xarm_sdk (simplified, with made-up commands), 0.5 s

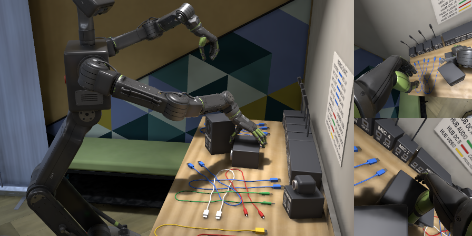R 672 -165 72, 0 -1 -100, 92 -39 0, 96, tips 15 -22 118, 21 116 118, 4 117 119, -13 117 116, -27 112 97. L 550 60 410, 0 0 -100, -100 0 0, 20, tips 15 -29 125, 21 -64 125, 4 -64 125, -12 -65 122, -28 -67 109. Base. Camera 76 -1707 794, 17 92 -35, 98 -18 0
right.set_servo_cartesian([671.7, -164.6, 71.8, 179.9, 0.5, 66.8])
right.set_gripper_position(850)
right.move_thumb(14.7, -21.7, 117.5)
right.move_index(20.8, 115.6, 118.0)
right.move_middle(4.2, 116.7, 119.2)
right.move_ring(-12.9, 117.3, 115.6)
right.move_little(-27.4, 111.9, 96.8)
left.set_servo_cartesian([549.8, 59.8, 410.1, 179.9, 0.1, -90.0])
left.set_gripper_position(178)
left.move_thumb(15.0, -29.1, 124.6)
left.move_index(21.0, -64.1, 125.4)
left.move_middle(4.1, -64.2, 125.0)
left.move_ring(-12.5, -65.1, 121.7)
left.move_little(-27.7, -66.8, 109.1)
base.move(0.0, 0.0, 0.0)

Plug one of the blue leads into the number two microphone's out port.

right.set_servo_cartesian([671.7, -164.5, 63.0, 179.9, 0.5, 66.8])
right.move_thumb(14.7, -16.7, 120.5)
right.move_index(20.8, 111.6, 121.0)
right.move_middle(4.2, 111.7, 122.2)
right.move_ring(-12.9, 112.3, 118.6)
right.move_little(-28.4, 101.9, 103.8)
left.set_servo_cartesian([549.7, 59.7, 410.2, 179.8, 0.1, -90.0])
left.set_gripper_position(179)
left.move_thumb(15.1, -28.7, 124.6)
left.move_index(21.0, -64.5, 124.8)
left.move_middle(4.1, -63.9, 125.5)
left.move_ring(-12.5, -65.0, 121.7)
left.move_little(-27.6, -66.6, 109.0)
base.move(-0.2, 0.1, 0.0)
